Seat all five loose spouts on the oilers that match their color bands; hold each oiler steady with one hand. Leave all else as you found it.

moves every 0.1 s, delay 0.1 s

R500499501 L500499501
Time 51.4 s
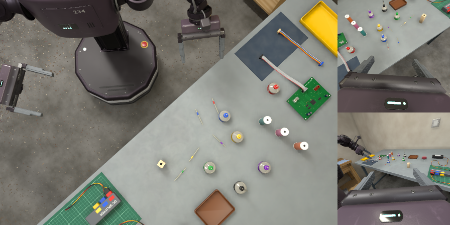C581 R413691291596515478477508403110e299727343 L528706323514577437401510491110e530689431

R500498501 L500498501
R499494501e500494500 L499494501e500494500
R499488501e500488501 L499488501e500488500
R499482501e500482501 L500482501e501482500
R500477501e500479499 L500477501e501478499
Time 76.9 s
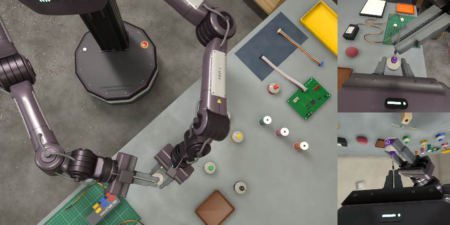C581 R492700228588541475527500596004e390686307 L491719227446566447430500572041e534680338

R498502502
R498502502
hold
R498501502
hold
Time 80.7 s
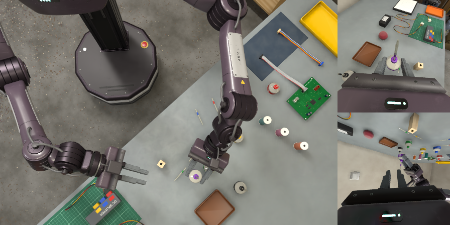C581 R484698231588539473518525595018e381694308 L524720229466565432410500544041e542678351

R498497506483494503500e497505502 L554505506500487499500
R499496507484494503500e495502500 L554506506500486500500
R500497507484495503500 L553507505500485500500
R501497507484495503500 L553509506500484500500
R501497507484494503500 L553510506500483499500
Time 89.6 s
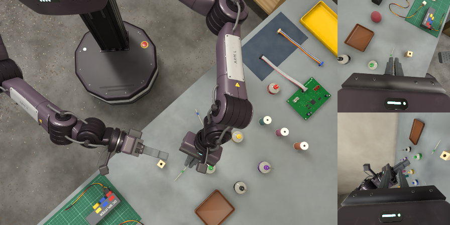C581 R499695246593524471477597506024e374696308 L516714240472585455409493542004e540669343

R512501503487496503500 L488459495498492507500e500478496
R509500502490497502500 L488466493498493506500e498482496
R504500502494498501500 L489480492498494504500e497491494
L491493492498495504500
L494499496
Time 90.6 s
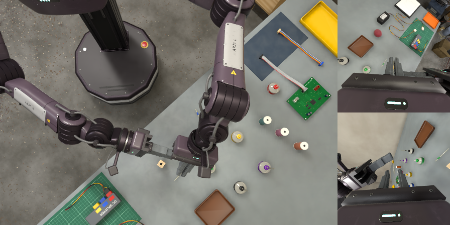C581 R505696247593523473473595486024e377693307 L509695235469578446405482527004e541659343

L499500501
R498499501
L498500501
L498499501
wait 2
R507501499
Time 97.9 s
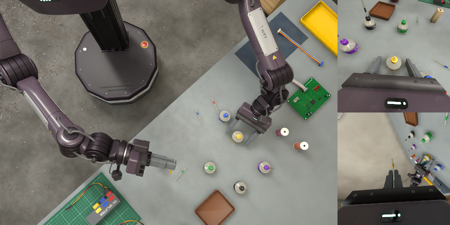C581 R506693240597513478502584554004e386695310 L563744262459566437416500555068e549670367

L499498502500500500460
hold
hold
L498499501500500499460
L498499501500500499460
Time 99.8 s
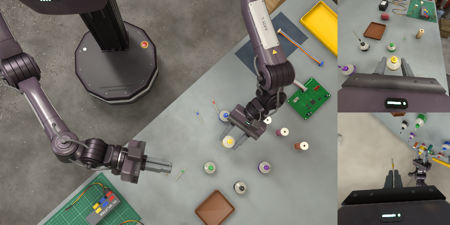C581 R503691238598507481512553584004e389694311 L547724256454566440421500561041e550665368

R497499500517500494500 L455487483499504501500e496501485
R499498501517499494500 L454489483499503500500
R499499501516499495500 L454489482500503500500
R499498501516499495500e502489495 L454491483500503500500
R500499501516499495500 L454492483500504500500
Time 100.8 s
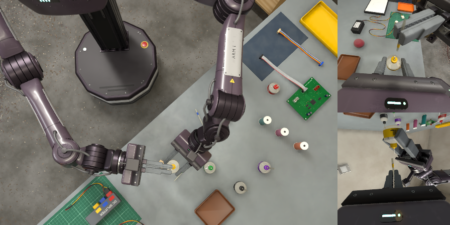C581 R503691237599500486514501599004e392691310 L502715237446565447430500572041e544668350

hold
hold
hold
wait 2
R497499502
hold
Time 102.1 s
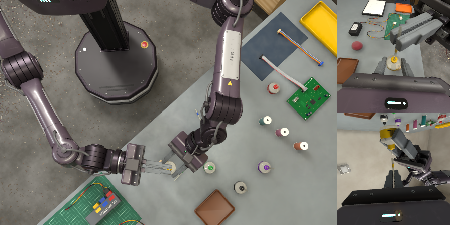C581 R503691237599500485515500599004e392691310 L500715236445565448431500573041e543668349

R499501503
R499500503
hold
hold
hold
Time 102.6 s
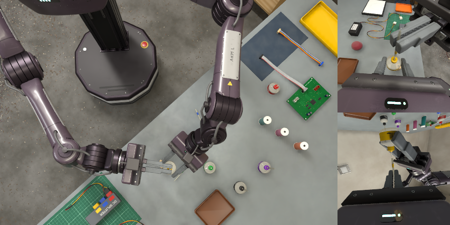C581 R503693237599500485515501599004e392691311 L500715236445565448431500573041e543668349

R498500502
R498501502
R498502503
R498502503
R498502502
R498502502
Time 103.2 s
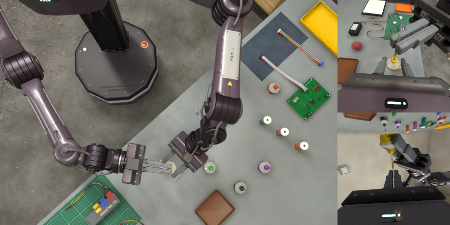C581 R503694237599500485515501599004e392691311 L500715236445565448431500573041e543668349

hold
hold
R498500503
hold
R498500503501500500500
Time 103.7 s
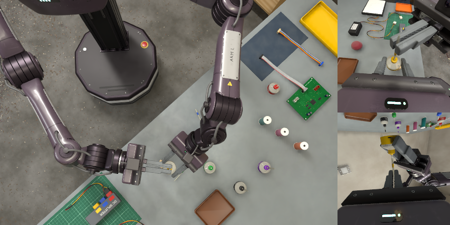C581 R503695237599500485515501599004e392691311 L500715236445565448431500573041e543668348

R498502503
R499505503
R499507503500500500500
R498508503
R498508503
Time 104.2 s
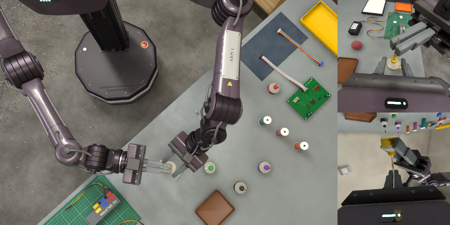C581 R503696237599499485515500599004e393691311 L501716236445566448431500573041e543668348

R498508503
R498508503 L498494501
R499504503
R499501503
R498498503
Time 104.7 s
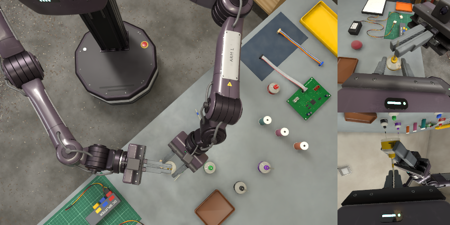C581 R503697237599499485515500599004e393691311 L501716236445566448431500573041e543668348

R498496503
R498496503
R499497503
hold
hold
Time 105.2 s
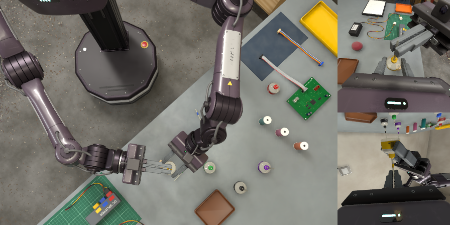C581 R503696237599500485515500599004e393691311 L500714236445565448431500573041e543668349

R498498503500500500514
hold
hold
hold
L501500502
L513501507
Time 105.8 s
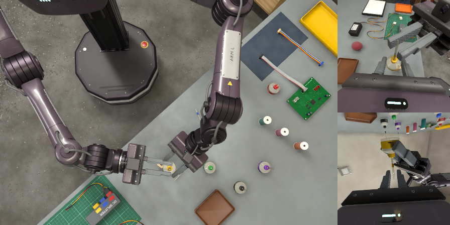C581 R503696237599500485515500599018e393691311 L500715236445565448431500573041e543668349

L526503513500499500500
L537505518500498500500
L543507521500497500500
L545508521500497500500
L544508520500498499500
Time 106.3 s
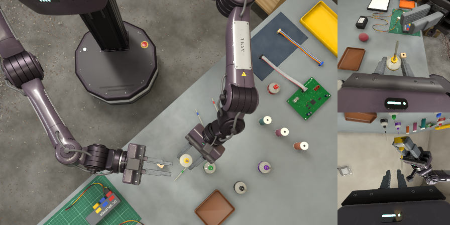C581 R503696237599500485515500599018e393691311 L516717243446565446429500571041e546667357

L543510520501497499500
L543511520501496500500
L544513520500496500500
L543515520500496500500
L542518519500495500500
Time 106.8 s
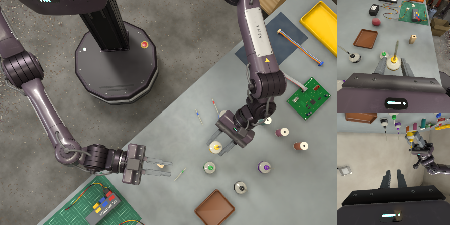C581 R503696237599500485515500599018e392691311 L541724253450566444425500566041e549665365

L540521518500494499500
L533528515500492499500
L525532511500491500500
L513526507500494500500
L503518503
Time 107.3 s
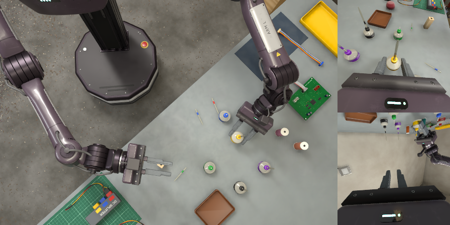C581 R503696237599500485515500599018e392691311 L561738262457566438418500557041e549668368

L498512501
L498508501499500500524
hold
hold
hold
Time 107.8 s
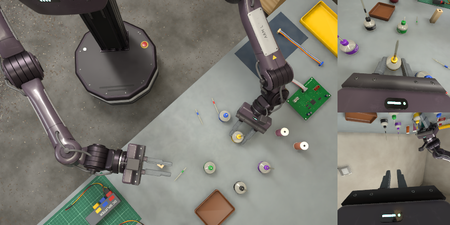C581 R503696237599500485515500599018e392691311 L563744262458565437417500555041e549670367

hold
L498499501
hold
L498499502
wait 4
R489498504 L500489504
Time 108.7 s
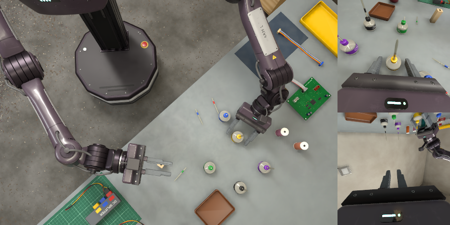C581 R503696237599500485515500599018e392691311 L563744262458565437417500555065e549670367

R479498505501500500506 L502479507
R474499505505501501500 L504472510
R474499503509501502500 L504468511
R478500499513502503500 L503463510501500499500
R482500496516503503500 L499459507501500499460
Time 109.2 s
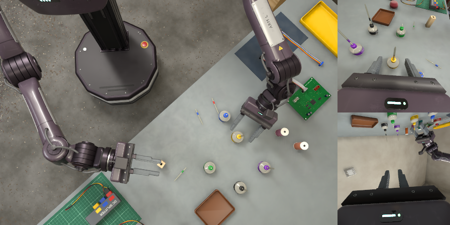C581 R493696238599503484516493598024e386700313 L565734265458565437416500555065e550665372

R483499495516503503500 L490457500501501499460
R484499494516503503500 L481459494502501499460
R485499494516504504500 L472465487503501498500
R486500494516505504500 L466474482504502497500
R488500494516505503500 L462482478504502496470
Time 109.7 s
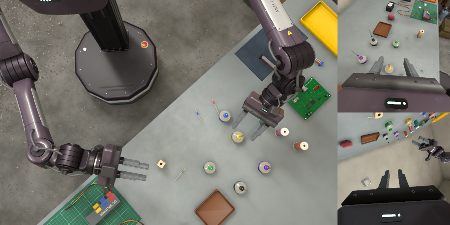C581 R485696235597515481524465591024e383701313 L558712263460568439417500556050e551661374

R489500494516505503500 L460490476504502496500
R491500495516506503500 L459498476505502496500
R492500496516506503500 L459504477506503496500e491501463
R493501496516506503500 L460511477506503495500e489499462
R493501496515507502500 L463517477507503494500e484502459
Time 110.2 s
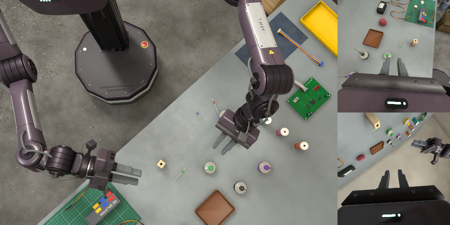C581 R480697231593528477535441573024e384699312 L537709250462577448420501559020e548662360

R494501497515507502500 L467526480508503494500
R496501497515507503500 L471531483508504494500
R497501497515508503500 L479534489508504494500
R497502499515509502500 L486533494507504494500
R499502499514509502500 L492525497505503495500
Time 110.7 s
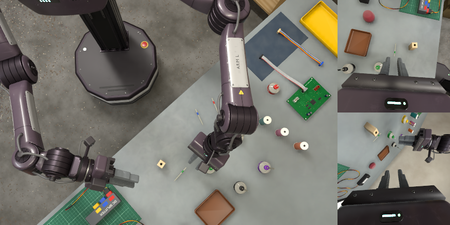C581 R477698228588539474547425547024e386696311 L521724239468587463424500565020e538664340

R500502499514509502500 L496516500503501497500
R500502500514509502500 L498507502
R501503501513509502500e502490496
R501502501511508502500
R499501500508506501500
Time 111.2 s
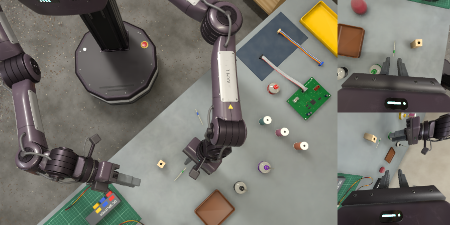C581 R478700227582550472556418516024e389694310 L519732238472591468426500567020e535665335

R500500501505503500500e500492496
hold
hold
R498498502499500500500
hold
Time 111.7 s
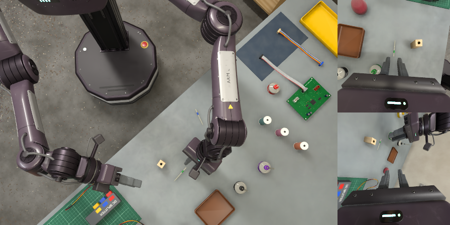C581 R478701226579553471557418506024e388692309 L519732238472591468426500567020e535665335

R499499502
hold
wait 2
R500499502
hold
R499499501
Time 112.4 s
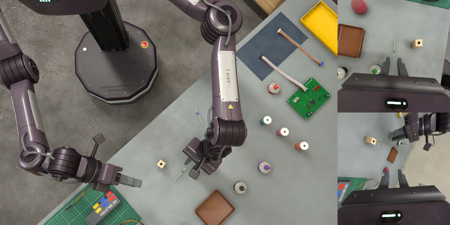C581 R479701226579553471557418506024e389692309 L519732238472591468426500567020e535665335

hold
hold
L496508498
L493518495
L491522494500501500500
L492521494
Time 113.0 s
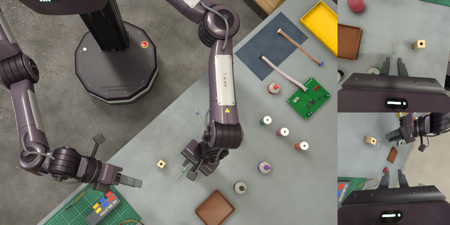C581 R479701226579553471557418506024e389692309 L518738236472591468426500567020e533667333

L493518496
L494513497
L495509499
L496506499
L498503500
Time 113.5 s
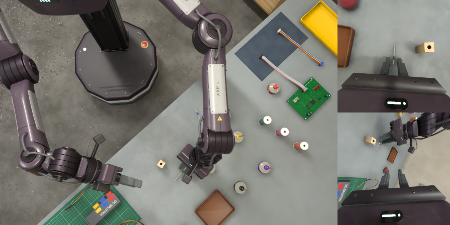C581 R479701226579553471557418506024e389692309 L515746234471591469426500567020e529670329

L498501501
R499499502
L498500501500500500480
hold
hold
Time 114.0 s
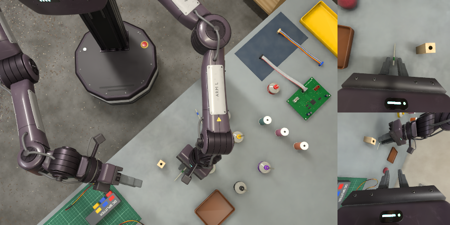C581 R479701226579553471557418506024e389692309 L515747233471590469426500567020e528671329

hold
hold
hold
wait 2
L499490501
L499480501500499500500
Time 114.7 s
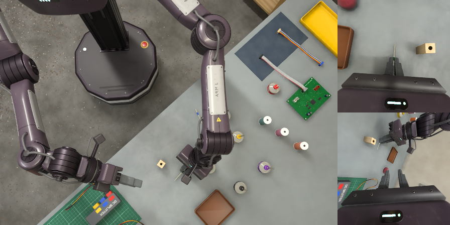C581 R479701226579553471557418506024e389692309 L514747233471590469426500568004e528671329

L497471502500496503500
L494468503500493507500
L490466502500490510500
L485465502500488512500
L478464502500488513500
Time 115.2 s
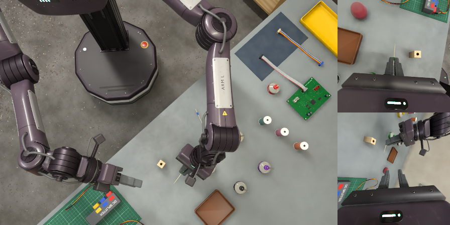C581 R479701226579553471557418507024e389692309 L513732233467588465420493560004e532667332

L473462502500488512500
L469461502500488512500
L465463501500488512500
L464469500500489512500
L465476498500490511500
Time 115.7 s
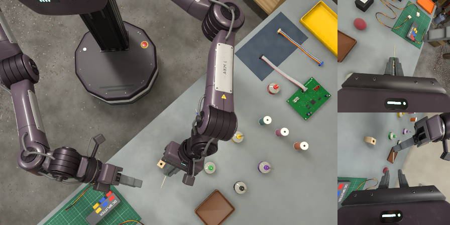C581 R479701226579553471557418506024e389692309 L498712233456579456412473539004e536667337

L473487496499492509500
L483497495499494506500
L492500498500497503500
hold
hold
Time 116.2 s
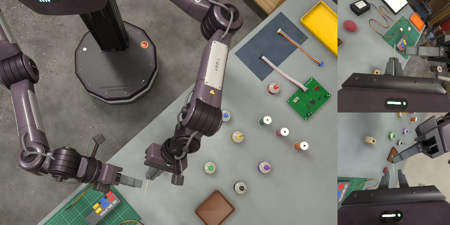C581 R479701226579553471557418506024e389692309 L486706231452572450412461528004e536670337

hold
hold
R505504499
R511508496
R512508496
R509507497 L499499501
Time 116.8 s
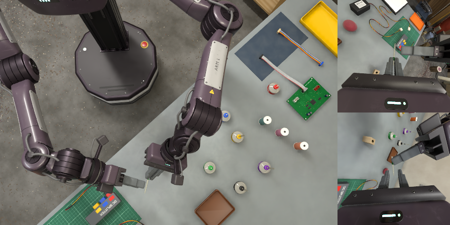C581 R482703225579553471557418507024e390690309 L486706231452572450412461528004e536670337

R506504499
R503502500
hold
R499500502
R499499502500501500476
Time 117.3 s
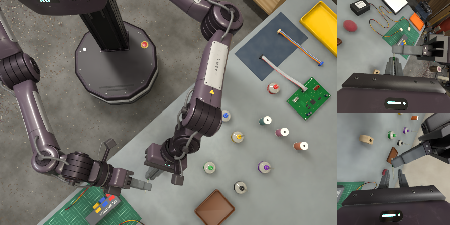C581 R485706223579553471557418506024e392687308 L486706231452572450412461528004e536670337

hold
R498499502
hold
hold
hold
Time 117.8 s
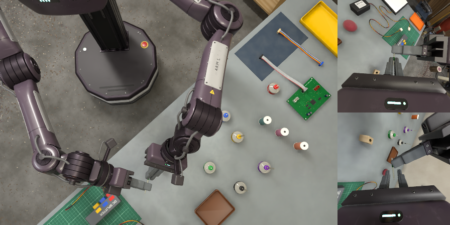C581 R485706223579553470557418506014e392687309 L486706231452572450412461528004e536670337

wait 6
R498498502
hold
hold
L499499501500500500514
hold
hold
hold
hold
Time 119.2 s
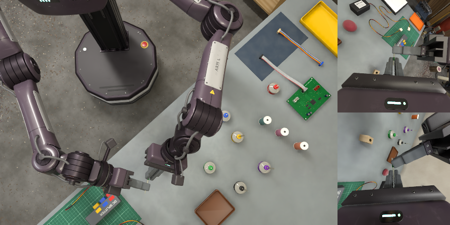C581 R485706223579553470557418506003e392687308 L486706231452572450412461528012e536670337

hold
R498499502500499500500 L499498502
R499498502496497499500 L503492507
R499497503490494498500 L510485512499500500540
R500497505487492498500 L521480516498500498540
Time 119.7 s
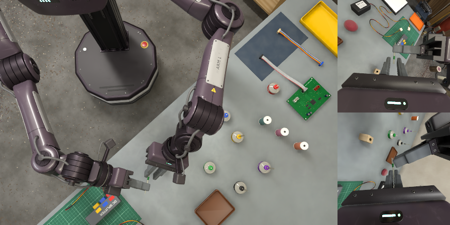C581 R485705223581551471556418511003e392687308 L488704233452572450412461528018e537669338

R502496506485492498500 L531481519496500496540
R503495507484492498500 L540491517495500496540
R503494508483492498500 L545503513495500495537
R505494508483492498500 L545513509495500495500
R506494509483492498500 L544518506494500495500
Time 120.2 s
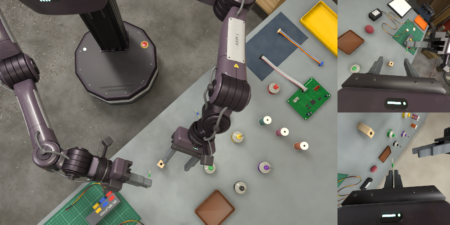C581 R488703226587540470550425544003e389693310 L508700240457571444410470531066e544666351

R507493512483493498500 L543523505494499494500
R508492513483494498500 L541526503494499493500
R509491515483494498500 L537529501494500492500
R510491516483494497500 L534532500493500492500
R511492516482495497500 L528535498493499492500
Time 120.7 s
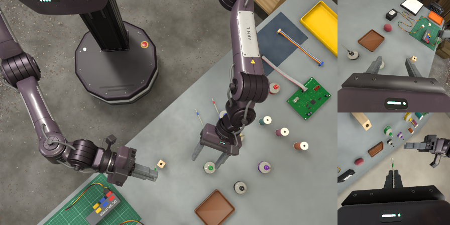C581 R493699232592527470540442571003e387698313 L531715241466569436407485533068e548668361

R513492516482496498500 L520533497493499491500
R514491517482496498500 L510525498494499492500
R514492517484496498500 L503515499496499495500
R508495512490498499500 L500506500
hold
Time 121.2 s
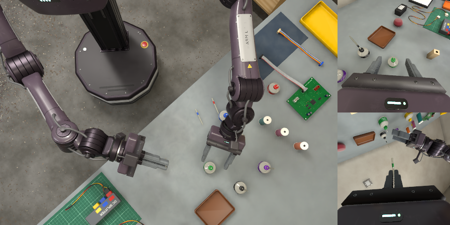C581 R501696241595514471532467589003e386703316 L539729240475566429406500533068e548671364

hold
L498498500
hold
hold
R499498501
L499498501
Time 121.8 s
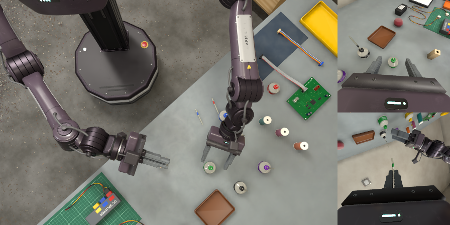C581 R501696241595514471532468589003e386704317 L539729240475566429405500533068e548671364

R499499501
hold
hold
hold
R507496508492498499500 L498508498
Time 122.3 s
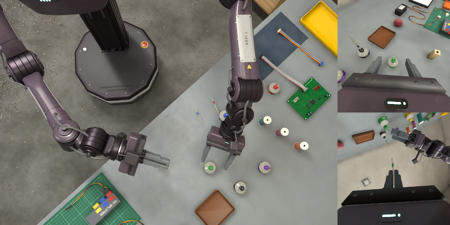C581 R501696241595514471532468589003e387704316 L539729239475566429405500533068e548671364

R516495514484497498500 L497518495
R521498514481498498500 L496523493
R521500512482499497500 L496522493
R517502508486499498500 L496518494
R511503503490499499500 L497513496
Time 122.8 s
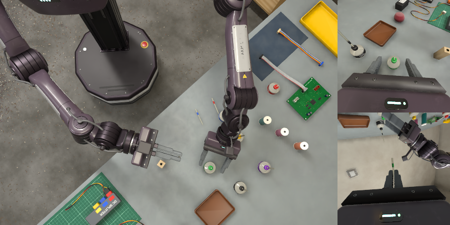C581 R511695246596503472528493596003e389704318 L538739236475566429405499533068e546675360

R505501501494500499500 L497509498
L497506499
L498504500
hold
L499500501
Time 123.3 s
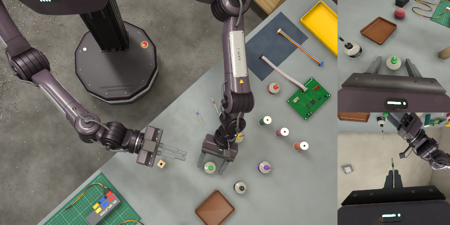C581 R513696246596500472528500596003e391703318 L537744234475566429405500533068e544678357

L499499501499500500460
L499499501499500500460
L499498501500500499460
L499498501
L498499501500500500500
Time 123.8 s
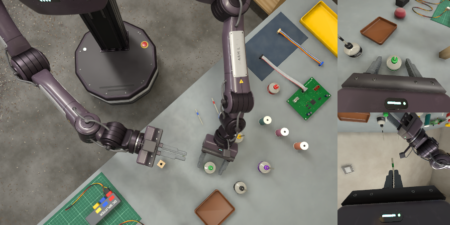C581 R513696246596500472528500596003e391703318 L537744234476566429405500533066e544678357

L499499501500500500460
L499498501500500500460
L499498501500500500490
L499499502500500500490
L499499502500500500490
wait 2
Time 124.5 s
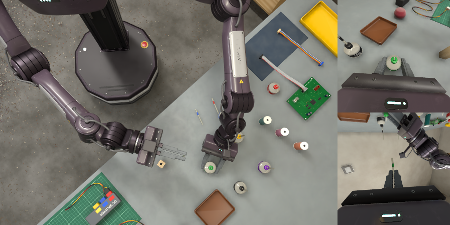C581 R513696246596500472528500596003e391703318 L537744234475566429405500533040e544678357

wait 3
L498489501
L498480501
L498476502500504500500
L496476502499509500500
L491478504500513500500
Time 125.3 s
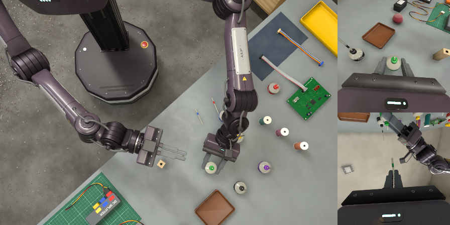C581 R513696246596500472528500596003e391703318 L537736234472566430407500536040e545676358

L487481506500515500500
L482482508500516500500
L477482511500517500500
L471481513500517500500
L467482515500516500500
